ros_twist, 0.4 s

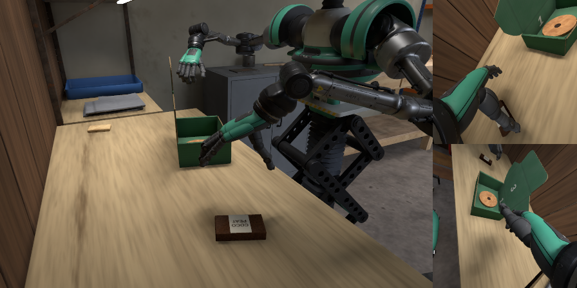R 435 -249 1009, 0 2 -100, 59 81 2, 0, tips 64 95 80, 23 70 100, 5 72 106, -13 68 100, -30 60 86. L 506 324 947, 0 -1 -100, -82 57 0, 96, tips 15 25 115, 21 -118 116, 4 -119 118, -13 -120 113, -27 -112 96. Base. Camera 740 833 1241, -31 -86 -40, -94 34 -1

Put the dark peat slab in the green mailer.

right_twist: {linear: {x: 0.000, y: 0.000, z: 0.000}, angular: {x: 0.00, y: 0.00, z: 0.00}}
right_gripper: {position: 0.000}
right_thumb: {thumb_x: 0.000, thumb_y: 0.000, thumb_z: 0.000}
right_index: {index_x: 0.000, index_y: 0.000, index_z: 0.000}
right_middle: {middle_x: 0.000, middle_y: 0.000, middle_z: 0.000}
right_ring: {ring_x: 0.000, ring_y: 0.000, ring_z: 0.000}
right_little: {little_x: 0.000, little_y: 0.000, little_z: 0.000}
left_twist: {linear: {x: 0.070, y: 0.170, z: -0.032}, angular: {x: -0.01, y: -0.02, z: 0.61}}
left_gripper: {position: 0.096}
left_thumb: {thumb_x: 0.000, thumb_y: 0.000, thumb_z: 0.000}
left_index: {index_x: 0.000, index_y: 0.000, index_z: 0.000}
left_middle: {middle_x: 0.000, middle_y: 0.000, middle_z: 0.000}
left_ring: {ring_x: 0.000, ring_y: 0.000, ring_z: 0.000}
left_little: {little_x: 0.000, little_y: 0.000, little_z: 0.000}
cmd_vel: {linear: {x: 0.000, y: 0.000}, angular: {z: 0.000}}
